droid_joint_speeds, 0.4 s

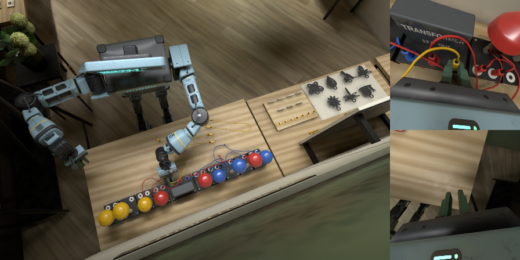R joints 147 74 -115 110 99 -81 5, 473 -394 1003, 17 9 -98, 49 -87 0, 16. L joints 108 11 -104 77 38 -68 92, 673 44 852, 70 9 -70, 13 -99 1, 13. Torso joints 410. Base. Camera 848 85 2208, -33 13 -94, 24 97 5

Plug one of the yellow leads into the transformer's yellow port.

[0.01, 0.01, 0.00, 0.02, 0.00, -0.01, 0.01, 0.86, 0.06, 0.03, 0.03, 0.08, 0.00, -0.06, -0.02, 1.00, 0.000, 0.000, 0.000, 0.000]
